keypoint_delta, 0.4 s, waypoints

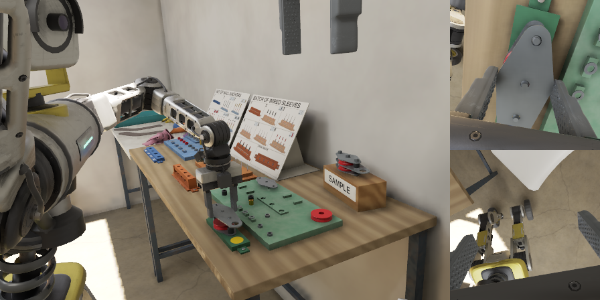R 89 -2 364, 0 100 0, 18 0 -98, 110. L -42 404 850, 0 100 1, 92 0 40, 58. Base. Camera 1308, -2 27 96, 100 9 0

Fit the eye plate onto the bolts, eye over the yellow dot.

R499500499 L500510500491500496509500504 B500500500
